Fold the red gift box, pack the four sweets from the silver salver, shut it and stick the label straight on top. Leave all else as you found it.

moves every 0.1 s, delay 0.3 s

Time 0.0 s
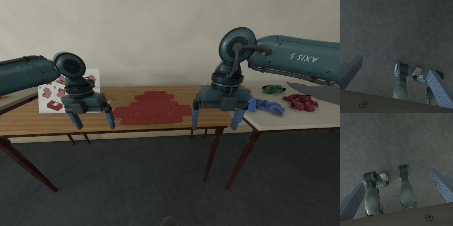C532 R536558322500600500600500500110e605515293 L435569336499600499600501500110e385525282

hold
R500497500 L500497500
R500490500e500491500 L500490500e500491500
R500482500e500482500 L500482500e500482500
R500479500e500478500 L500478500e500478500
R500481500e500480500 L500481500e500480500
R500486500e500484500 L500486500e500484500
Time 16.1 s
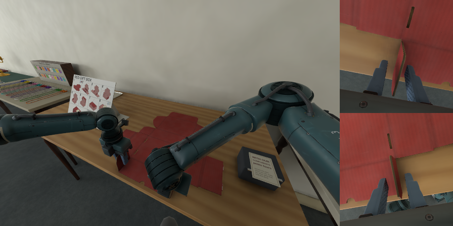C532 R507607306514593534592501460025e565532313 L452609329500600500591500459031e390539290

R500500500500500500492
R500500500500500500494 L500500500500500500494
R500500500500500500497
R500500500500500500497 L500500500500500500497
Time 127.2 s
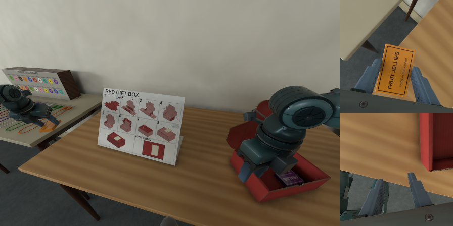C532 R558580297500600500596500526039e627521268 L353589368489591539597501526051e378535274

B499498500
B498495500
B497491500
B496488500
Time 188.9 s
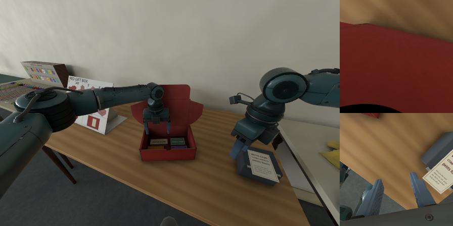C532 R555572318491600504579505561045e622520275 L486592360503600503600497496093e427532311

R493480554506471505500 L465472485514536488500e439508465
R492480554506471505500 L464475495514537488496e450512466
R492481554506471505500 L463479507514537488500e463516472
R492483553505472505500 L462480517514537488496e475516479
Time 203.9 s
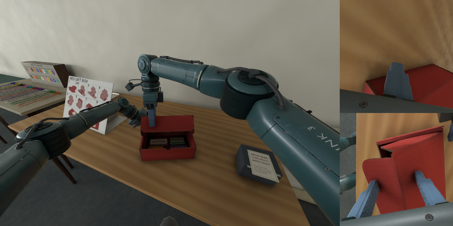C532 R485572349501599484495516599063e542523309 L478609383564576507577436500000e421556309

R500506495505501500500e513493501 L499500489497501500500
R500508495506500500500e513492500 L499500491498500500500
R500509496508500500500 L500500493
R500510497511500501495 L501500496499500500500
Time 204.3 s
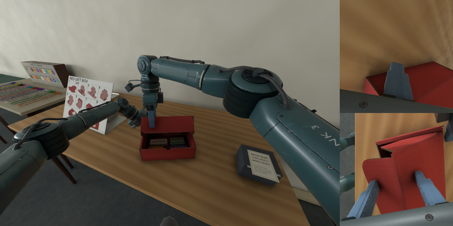C532 R485573348500599488496512599063e546522310 L478609381564577504577436502000e418556308

R500511499514500501500
R500511499517500500490
R500511500519500501500
R500511500520500501490
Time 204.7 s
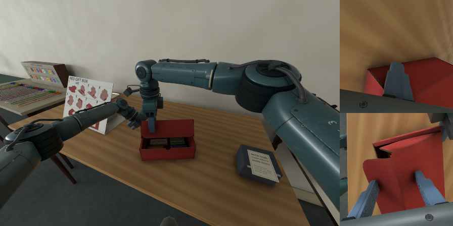C532 R485576347500600503496497600059e553518310 L478609378564577503577436503000e416556307

R500510501520500501500e504485494
R500508501519500501500
R500506502516500500500
R500506502511500500500
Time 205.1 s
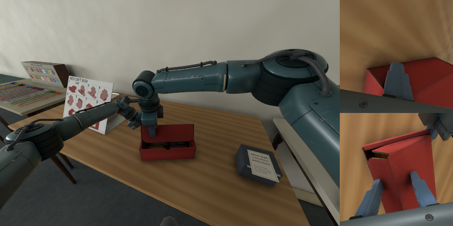C532 R485581346499595532496468595043e557513308 L478609378564577503577436503000e416556307

R500504502506500500500
hold
hold
R500503502502501500500
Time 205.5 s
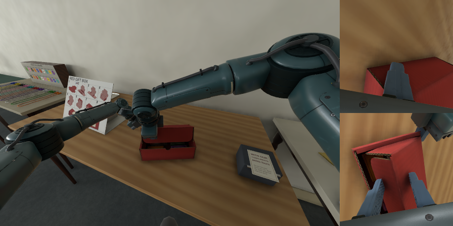C532 R485583346497586551496449586043e556510306 L478609378564577503577436503000e417556307

R500505502505502500497
R500508501509502500508
R500511499511501500510
R500512498510500500500
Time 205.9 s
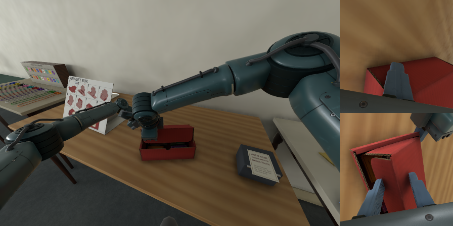C532 R485584346498585553497447585043e555509306 L478609378564577502577436503000e417556307

R501510498
R501508496486501499495
R501507493468501498506
R501505491463501499500
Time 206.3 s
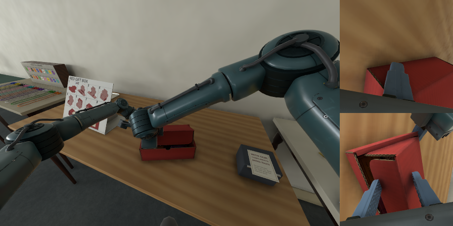C532 R485588344498576565498435576054e552510306 L478609378564577502577436503000e417556307

R500505490466500500518
R500508490474500500500e498522508
R500512492482500500505e496516505
R500514493488500500500
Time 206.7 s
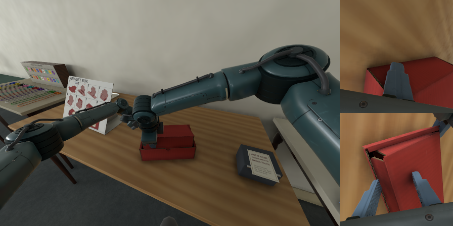C532 R486590341500596528498472596063e556518310 L478609378564577502577436503000e416556307

R500513495493500500500
R500511496
R500508498
R500507499498499500500
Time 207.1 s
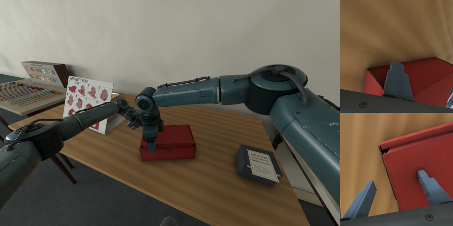C532 R486595338500600505498495600072e555524311 L478609378564577502577436503000e416556307

R500506500
R500504500498500500500
hold
hold
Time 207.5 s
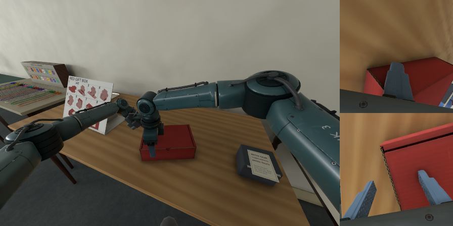C532 R486598337500600503497497600072e555525312 L478609378564577503577436503000e416556307

R500492500 L493492505
R502481499499500500460 L485482508500501500500
R517474497500500500460 L474470503501502500500
R536477492500500500462e536480494 L468463495502504502500
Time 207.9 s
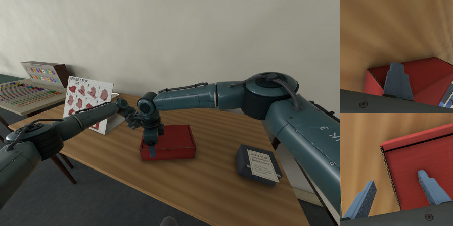C532 R486598337500600502497498600072e555525312 L478609378564577502577436503000e417556307

R550487489e549484492 L474464487506513507500
R558497488e556492489 L488470480511524512500
R562502488e558497485 L500479477513529515500e493476497
R562502487e557499480 L506485477513529515500e497478498
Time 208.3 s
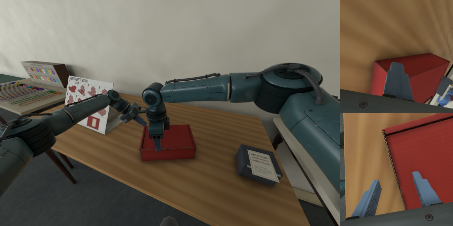C532 R496588335500600502497498600045e570518309 L466595378562578501578438497000e410548305

R562502487e556502476 L508488477513529515500e499481497
R562502487e554505471 L509489478514529515500e499483499
R559502488499500499500e549506468 L510489479514529515500e500483499
R554502489e542508468 L510489480513529515500e502483499
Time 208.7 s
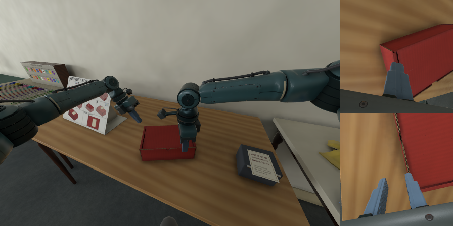C532 R523589329499600502497498600030e595518300 L466586369543590495578460452000e408538304

R541502491 L510488481513529515500
R527501494 L510487481513529515500
R514500497 L510487481513528514500
L509488483512527513500
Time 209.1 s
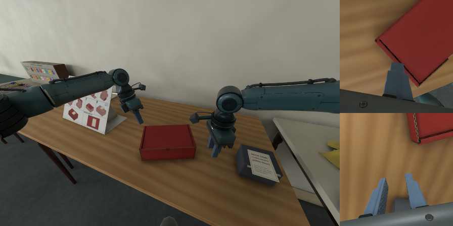C532 R545589324500600501497499600030e611520290 L470582360523597500558487420000e408532303

L507491487510521511500
L506494491507514508500e502489498
L503496495503508504500
L501499498
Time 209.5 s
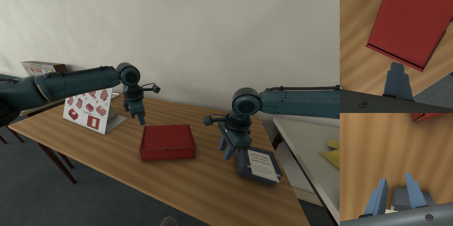C532 R553589323500600501497499600030e617522284 L474576352503599516514516402000e409525302

hold
hold
hold
hold
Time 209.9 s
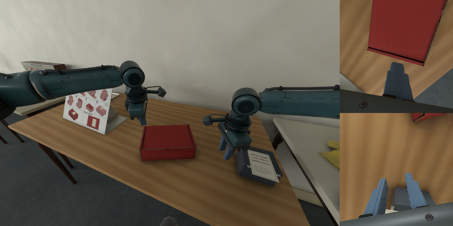C532 R553589323500600501497499600030e617522285 L475575350499598521503521402000e410523302

hold
L501500500
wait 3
R500499500 L500498500
R500494500e500493500 L500493500e500493500
R500487500e500485500 L500486500e500486500
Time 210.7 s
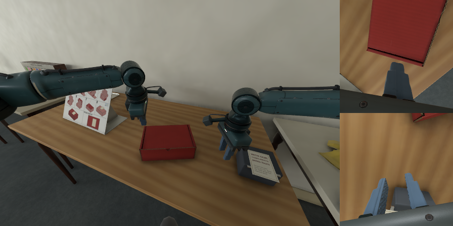C532 R553589323500600501497499600030e617522285 L476575350499598521503521402000e410523302

R500481500e500480500 L500481500e500480500
R500476500e500478499 L500477500e500478499
R500475500e500479499 L500475500e500478499
R500478500e500481499 L500477500e500480500
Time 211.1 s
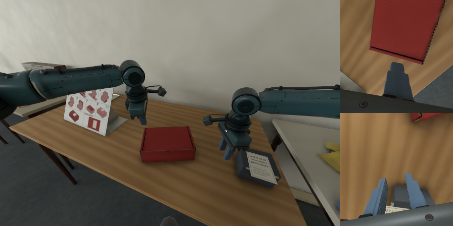C532 R553589323500600501497499600030e617522284 L476574350499598521503521402000e410523302

R500482500e500482500 L500482500e500482500
R501483500e500482500 L500484500e499483500
R500482500e500481500 L500483500e499482500
R500481500e500481500 L500481500e499481500
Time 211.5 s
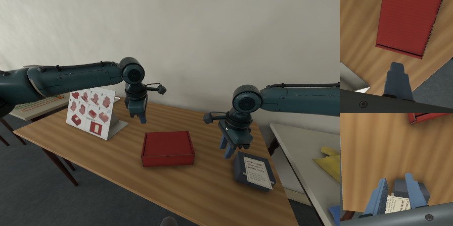C532 R553587323500600501497499600030e617521284 L476572350499598521503521402000e410522302

R500481500e500481500 L500481500e499480500
R500481500e500480500 L500480500e499480500
R500480500e500480500 L500479500e500480500
R500480500e500480500 L500480500e500480500
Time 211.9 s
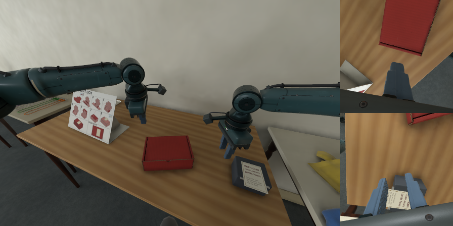C532 R553588323500600501497499600030e617521284 L476573350499598521503521402000e410522302

R500481500e500480500 L500482500e499480500
R500485500e500481501 L500486500e499481500
R500492500e500488501 L499492500e499488500
hold
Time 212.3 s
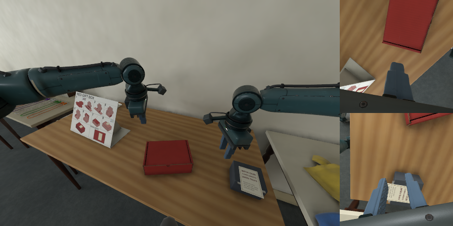C532 R553588323500600501497499600030e617521284 L476573350499598521503521402000e410523302

hold
hold
hold
hold
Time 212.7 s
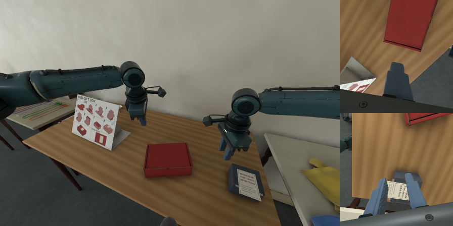C532 R553590323500600501497499600030e617522284 L475575350499598520503520402000e410523302

B498501498
B493508490
B487517479
B482524470
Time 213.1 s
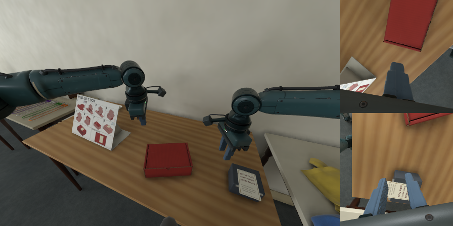C532 R553590323500600501497499600030e617522284 L475575350499598520503520402000e410523302

L499499499 B480526468
B482524471
B487517478
B494508489
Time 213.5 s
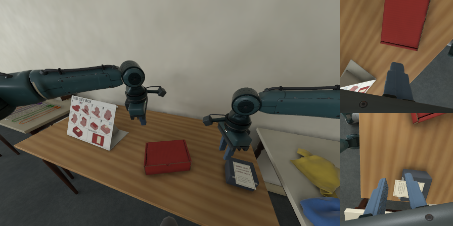C532 R553589323500600501497499600030e617522285 L476574350499598521503521402000e410523302

hold
hold
hold
hold
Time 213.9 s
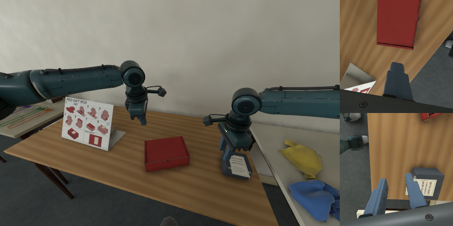C532 R553589323500600501497499600030e617522285 L476574350499598521503521402000e410523302

hold
hold
R507505512507501499500
R515510526516503498500
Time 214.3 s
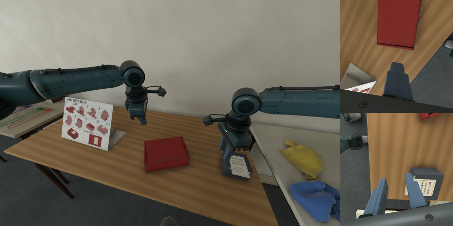C532 R553589323500600501497499600030e617522285 L476574350499598521503521402000e410523302

R526516541526505497500
R533521548533507496500
R530524531532507496500
R524524510529505496500
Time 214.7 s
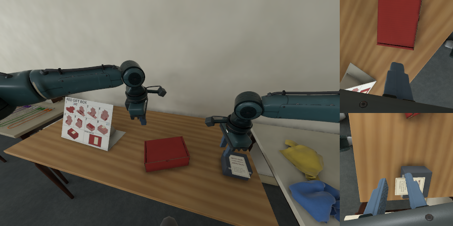C532 R559594334504597524501476597030e620525282 L476574350499598521503521402000e410523302

R520523498528505496500
R517524487526504497500
R514525476524504497500e511536483 Le500500500
R513524469523504497500e508540483
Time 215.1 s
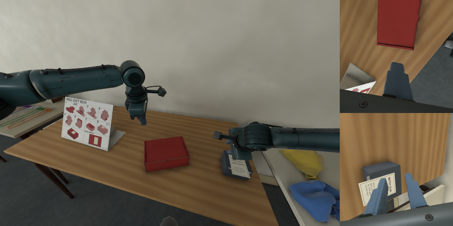C532 R571605341513577563507436577030e627536275 L476574350499598521503521402000e410523302

R513524467523504497500e504537488
R513525465524504497500
R511523467522503498500
R508518473518502498500e494533497
